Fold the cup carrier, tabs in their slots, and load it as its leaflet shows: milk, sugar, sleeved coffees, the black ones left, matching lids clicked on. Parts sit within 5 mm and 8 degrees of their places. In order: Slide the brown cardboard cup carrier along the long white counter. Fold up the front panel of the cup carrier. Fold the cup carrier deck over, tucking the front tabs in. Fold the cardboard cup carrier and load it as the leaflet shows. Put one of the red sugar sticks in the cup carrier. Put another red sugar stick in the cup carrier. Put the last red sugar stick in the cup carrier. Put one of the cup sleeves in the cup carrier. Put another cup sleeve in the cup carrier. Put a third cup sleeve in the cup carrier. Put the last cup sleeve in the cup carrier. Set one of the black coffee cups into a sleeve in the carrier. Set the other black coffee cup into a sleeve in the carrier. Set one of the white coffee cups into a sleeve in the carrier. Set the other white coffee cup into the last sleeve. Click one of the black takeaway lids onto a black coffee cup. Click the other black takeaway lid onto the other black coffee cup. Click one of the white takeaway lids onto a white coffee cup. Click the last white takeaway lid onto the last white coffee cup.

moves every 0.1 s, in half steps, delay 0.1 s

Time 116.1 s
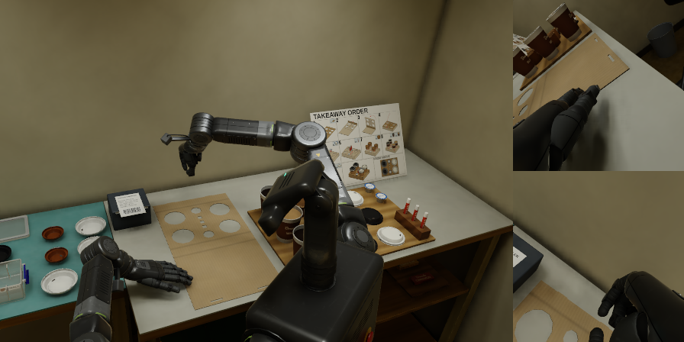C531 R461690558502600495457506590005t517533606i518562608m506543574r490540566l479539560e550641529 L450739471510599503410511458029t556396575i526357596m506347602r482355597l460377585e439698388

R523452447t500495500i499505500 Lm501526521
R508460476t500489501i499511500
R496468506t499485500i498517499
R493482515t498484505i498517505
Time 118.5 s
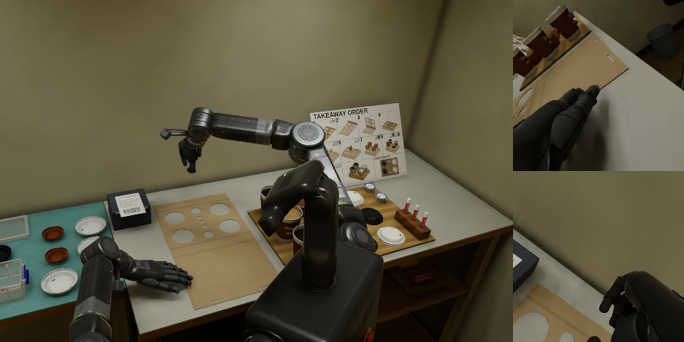C531 R460691564503600493458507591017t516524609i517569609m506544572r490540564l479540558e547643529 L450739471510599503410511458030t556396575i526357596m504347602r482355597l460377585e439698388

R480590552t500494498l500499501e463546503
R484598538501502502500
R489596523 Lm500524519
R495588510i500501500
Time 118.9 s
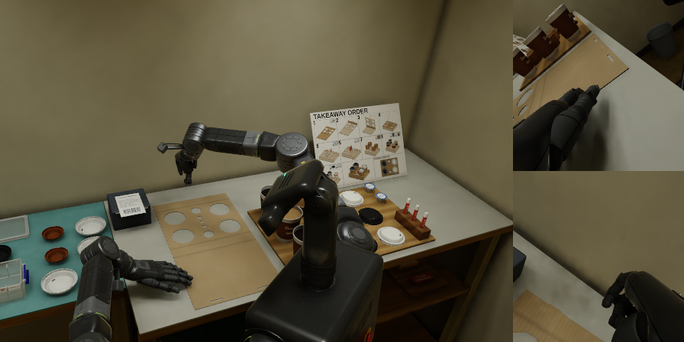C531 R455710575503600493459507591029t516516607i516577608m506544574r490540566l479539560e539653529 L450739471510599503410511458030t556396575i526357596m505347602r482355597l460377585e439698388

R499568503
R501550497
R501528497
R501512497
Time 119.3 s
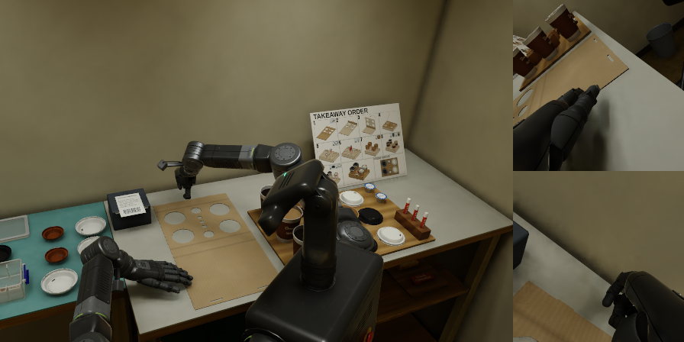C531 R454725576503600493459507591030t516516607i516578608m506544574r490540566l479539560e537661530 L450739471510599503410511458029t556396575i526357596m504347602r482355597l460377585e439698388

hold
R499498498
hold
R499502498
R502516493
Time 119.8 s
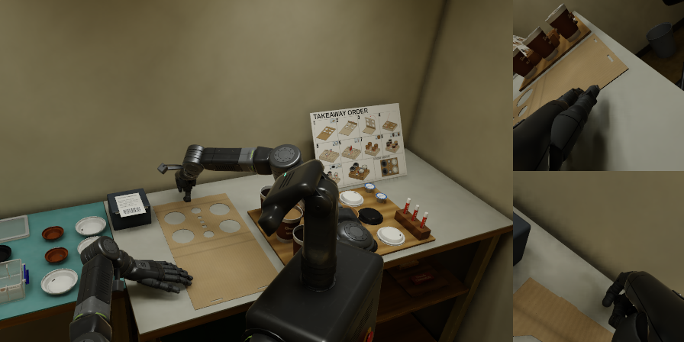C531 R454727576503600494459507591030t516516607i516578608m506544574r490540566l479539560e537661530 L450739471510599503410511458029t556396575i526357596m504347602r482355597l460377585e439698388

R505530490e500504500
R507532489
R504524492 Lm501523520
R502516495
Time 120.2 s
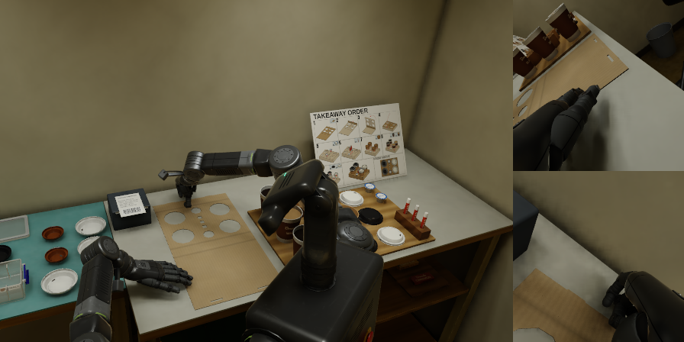C531 R455732575503600494459507591030t516516607i516578608m506544574r490540566l479539560e537662530 L450739471510599503410511458029t556396575i526357596m504347602r482355597l460377585e439698388

R501510497
hold
Lm501523519
Rt500502499i500497500
Rt501505499i501495500
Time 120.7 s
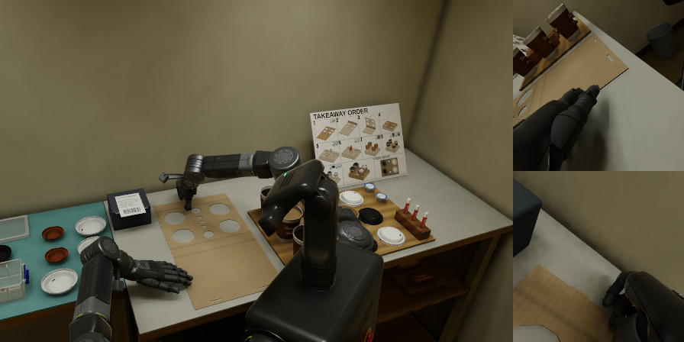C531 R455734575502600494459507591030t516516607i516578607m506544574r490540566l479539560e537663530 L450739471510599503410511458030t556396575i526357596m504346602r482355597l460377585e439698388

Lm501523519
Rt501505500i501496501
Ri500496501
Ri500496501
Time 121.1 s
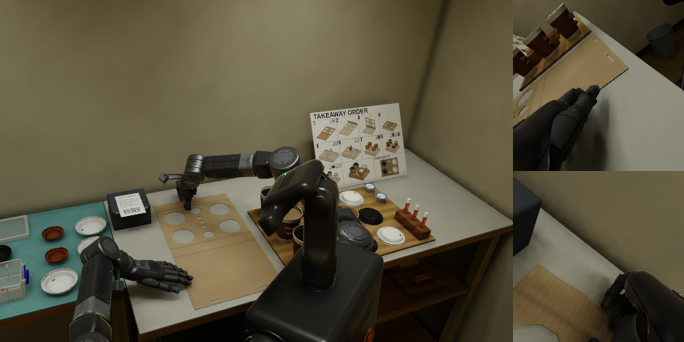C531 R455734575503600494459507591022t517521606i517573607m506544574r490540566l479539560e537663530 L450739471510599503410511458030t556396575i526357596m504347602r482355597l460377585e439698388

Rt500502500i499501500
Ri500501500
Rt500503500
Rt500503500
hold
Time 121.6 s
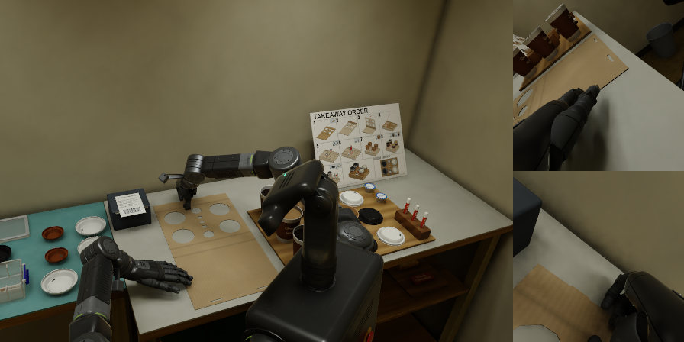C531 R455734575503600494459507591019t517524606i517573607m506544574r490540566l479539560e537663530 L450739471510599503410511458030t556396575i526357596m504347602r482355597l460377585e439698388

Rt501502500
hold
Rt500502500
hold
Rt499500500
Rt500498499i500498499m500500499r500500499l500500499
Rt500499499i500497499m500500497r500500497l500500498
Rt500500499l501500497
Ri500497500m500500497r500500497
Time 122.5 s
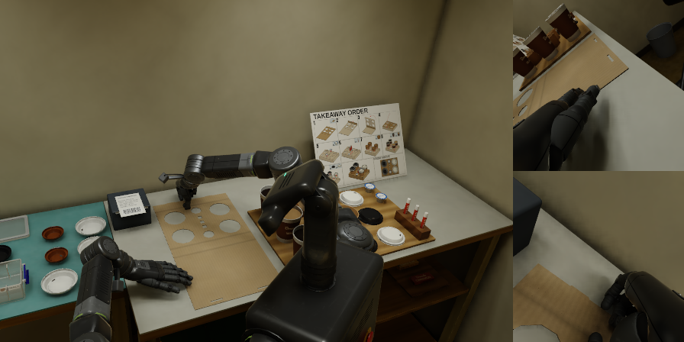C531 R455735575503600494459507591017t517527606i517573607m506544573r490540565l479539559e537663530 L450739471510599503410511458030t556396575i526357596m505347602r482355597l460377585e439698388

Rm500500497r500500497l501501497 Lm500524519
Rm500500497
Rm500500497r500501498
Rt500501500r500501498l500501499
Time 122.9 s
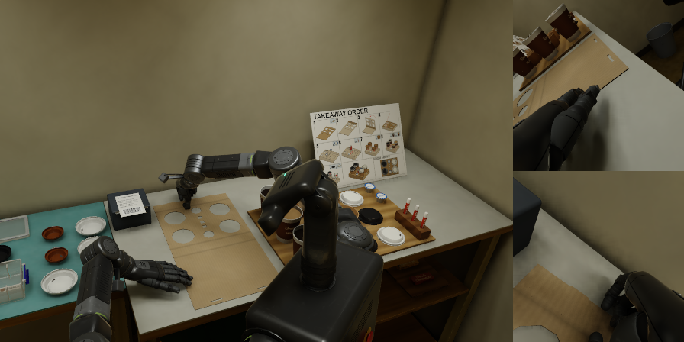C531 R455734575503600494459507591016t517527605i517572607m506544569r490540561l479540555e537663530 L450739471510599503410511458029t556396575i526357596m504347602r482355597l460377585e439698388

Rm500500498l500501499
Rr499501499l500501499
Ri500497499
hold
Lm500524520
hold
hold
Lm500523520
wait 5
Lm501523519
hold
hold
Lm500524519
hold
hold
hold
